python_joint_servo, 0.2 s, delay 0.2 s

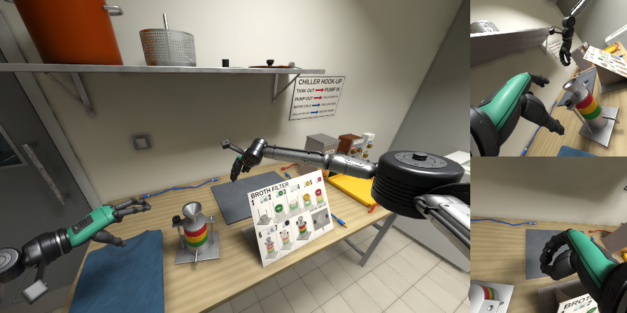R joints 90 31 -98 76 63 -49 77, 648 -73 295, 8 34 -94, 98 -20 1, 22, tips 15 27 124, 24 64 125, 6 64 125, -10 43 56, -22 42 51. L joints -6 21 22 114 88 -65 -57, 449 252 284, 48 -47 -74, -52 53 -67, 96, tips 15 12 123, 24 -105 124, 6 -106 125, -10 -40 66, -21 -39 60. Torso joints 444. Base. Camera 92 -8 683, 88 -11 -46, -12 -99 0
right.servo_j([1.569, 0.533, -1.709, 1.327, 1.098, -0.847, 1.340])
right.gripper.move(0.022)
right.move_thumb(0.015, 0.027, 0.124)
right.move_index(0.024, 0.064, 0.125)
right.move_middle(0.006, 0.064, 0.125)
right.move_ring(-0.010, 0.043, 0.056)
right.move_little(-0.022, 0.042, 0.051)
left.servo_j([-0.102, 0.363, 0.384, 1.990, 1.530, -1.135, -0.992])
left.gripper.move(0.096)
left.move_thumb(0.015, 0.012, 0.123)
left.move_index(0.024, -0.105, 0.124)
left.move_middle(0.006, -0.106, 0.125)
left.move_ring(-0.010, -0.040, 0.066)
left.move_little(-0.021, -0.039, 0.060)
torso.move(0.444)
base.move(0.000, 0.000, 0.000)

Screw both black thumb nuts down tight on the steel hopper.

right.servo_j([1.569, 0.538, -1.709, 1.329, 1.099, -0.845, 1.338])
right.gripper.move(0.006)
right.move_thumb(0.016, 0.042, 0.120)
right.move_index(0.023, 0.055, 0.123)
right.move_middle(0.006, 0.059, 0.123)
right.move_little(-0.021, 0.042, 0.051)
left.servo_j([-0.104, 0.362, 0.382, 1.996, 1.525, -1.132, -0.989])
left.move_index(0.023, -0.106, 0.124)
base.move(0.000, 0.020, -0.048)
